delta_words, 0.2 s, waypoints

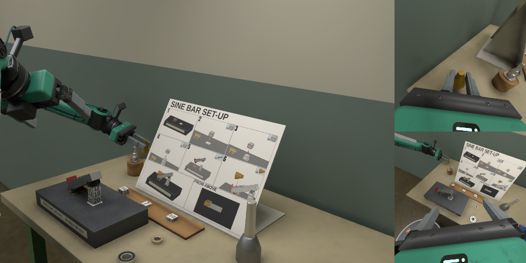R -269 195 711, 28 63 72, 96 -23 -17, 110. L -188 469 1334, 88 38 -29, -31 0 -95, 26. Base. Camera 1343, 1 30 96, 100 -2 0

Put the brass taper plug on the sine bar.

R near 1 tipaway 0 L left 21 up 35 near 16 tipaway 1 cw 2 tipleft 3 close 11 B500500500
